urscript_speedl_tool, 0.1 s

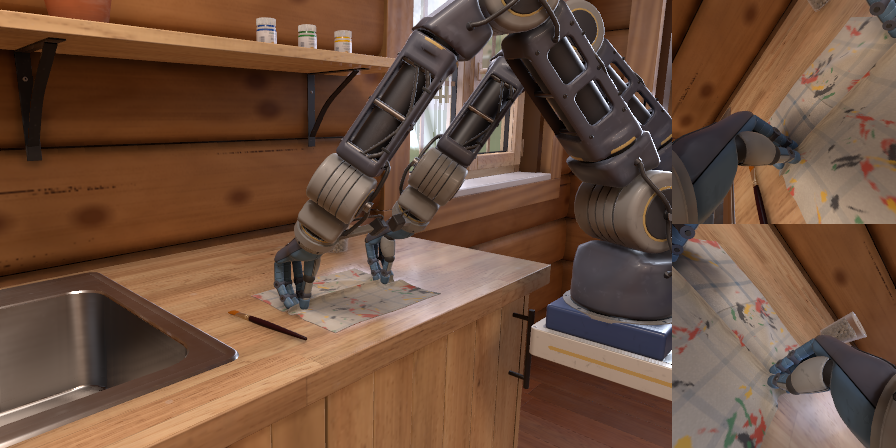R 81 279 888, 0 100 0, -67 0 74, 0, tips 12 33 105, 18 43 106, 4 42 105, -11 38 102. L -55 278 764, 0 100 0, 67 0 -74, 0, tips 12 -33 106, 17 -44 106, 4 -42 106, -11 -38 102. Camera 292, 0 20 98, 100 0 0

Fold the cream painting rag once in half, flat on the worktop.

speedl(in_tool([0.000, 0.000, 0.000, 0.00, 0.00, 0.00]), a=5) # right
rq_move(255) # right
set_thumb([0.000, 0.000, 0.000]) # right
set_index([0.000, 0.000, 0.000]) # right
set_middle([0.000, 0.000, 0.000]) # right
set_ring([0.000, 0.000, 0.000]) # right
speedl(in_tool([0.000, 0.000, 0.000, 0.00, 0.00, 0.00]), a=5) # left
rq_move(255) # left
set_thumb([0.000, 0.000, 0.000]) # left
set_index([0.000, 0.000, 0.000]) # left
set_middle([0.000, 0.000, 0.000]) # left
set_ring([0.000, 0.000, 0.000]) # left
